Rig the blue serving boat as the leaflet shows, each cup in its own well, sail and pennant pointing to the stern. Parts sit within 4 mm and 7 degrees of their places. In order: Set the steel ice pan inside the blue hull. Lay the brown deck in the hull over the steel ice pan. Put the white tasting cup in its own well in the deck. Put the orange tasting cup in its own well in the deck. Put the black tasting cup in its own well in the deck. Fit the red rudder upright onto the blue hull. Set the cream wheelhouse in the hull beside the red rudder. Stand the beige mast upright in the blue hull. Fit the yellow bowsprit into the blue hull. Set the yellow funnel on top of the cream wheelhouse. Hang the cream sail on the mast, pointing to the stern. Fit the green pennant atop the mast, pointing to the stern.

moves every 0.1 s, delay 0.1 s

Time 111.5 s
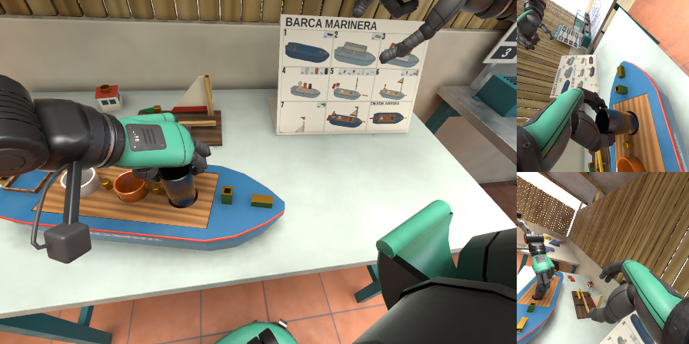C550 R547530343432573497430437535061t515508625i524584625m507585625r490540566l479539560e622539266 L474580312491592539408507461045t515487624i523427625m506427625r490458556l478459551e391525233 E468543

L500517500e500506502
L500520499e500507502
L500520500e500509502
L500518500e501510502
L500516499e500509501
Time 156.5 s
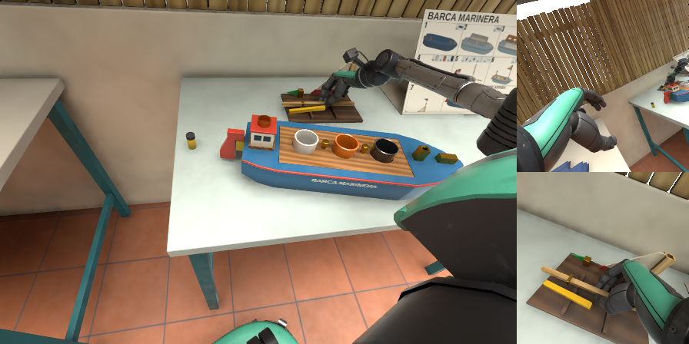C550 R564606413464593496489500599007t515535624i524558625m506558625r490540565l478539559e597544310 L375531239536574556498561421060t515491624i523416625m507416625r490460566l479461559e411537140 E468543

Rt503523491i498489496l501500497
R500498500t502520492r500500497
R500491500t502517493i498491496m500492496r500500497l501500498
R500484500t501515495i498492497m500493497l501500498
R500481500t501513495i498493497m500494497r500500497l500500498
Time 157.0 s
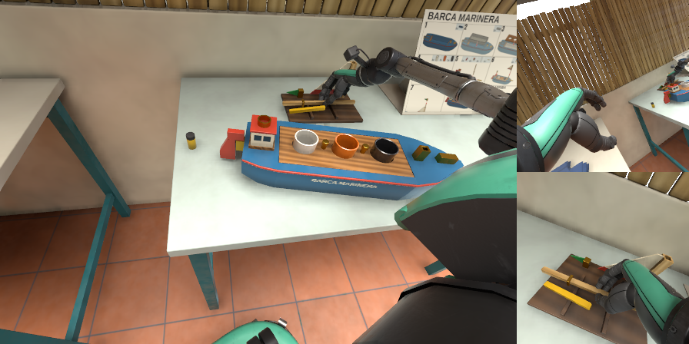C550 R564603413464593496489500599005t515537624i524557625m506557625r490540561l479539555e598543309 L375530239536574556498561421060t515491624i523416625m507416625r490460566l479461559e411537140 E468543

R500484499t501512496i499493498l500500498
R500490499499500500500i499494498m500495498r500501497l500500498
Rt501511496l500501498
hold
Rt501510497r499501499l500501499
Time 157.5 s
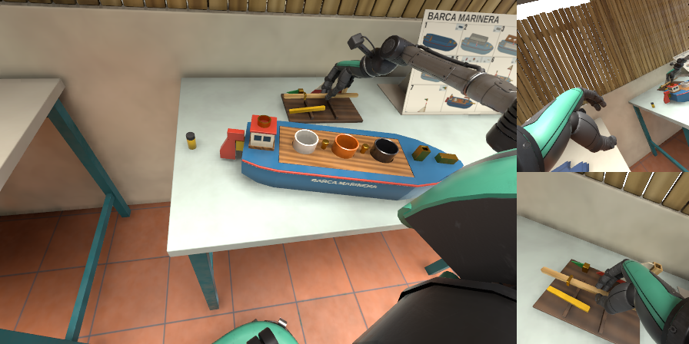C550 R564598413464593496489500599005t515536624i523557625m506557625r490541558l479540552e598541309 L375531239536574556498561421060t515491624i523416625m507416625r490460566l479461559e411537140 E468543

Rl500501499
Rt501511497r500501499
hold
hold
Rr499501499 E495493
E481475
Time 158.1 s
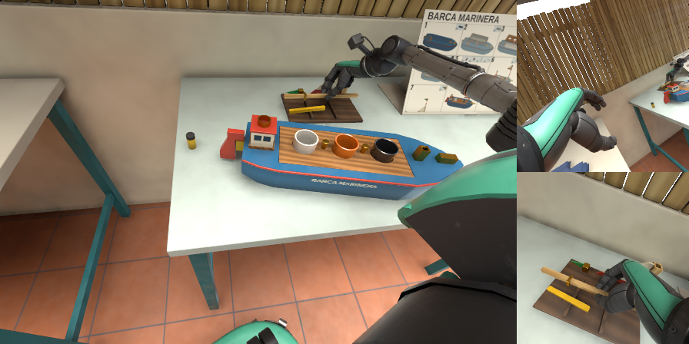C550 R564598413464593496489500599005t515536624i523557625m506557625r490542556l478541551e598541309 L375531239536574556498561421060t515491624i523416625m507416625r490460566l479461559e411537140 E468543

E467456
E464451
E474465
hold
hold
